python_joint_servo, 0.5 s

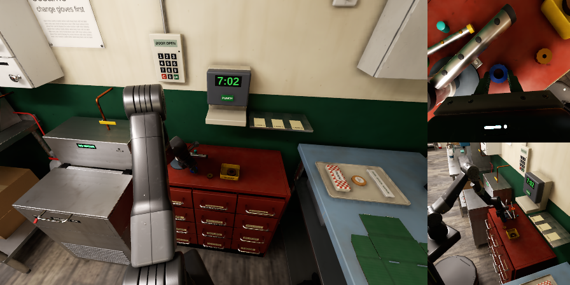R joints 20 61 86 -39 26 -90, 571 -305 16, 9 -33 -94, -97 -26 0, 38. Torso joints 482. Base. Camera -94 -46 756, 68 -40 -62, -51 -86 0
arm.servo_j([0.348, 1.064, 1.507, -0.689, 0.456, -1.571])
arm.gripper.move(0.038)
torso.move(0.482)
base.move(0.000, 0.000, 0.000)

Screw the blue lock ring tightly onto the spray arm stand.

arm.servo_j([0.346, 0.935, 1.517, -0.538, 0.505, -1.871])
arm.gripper.move(0.028)
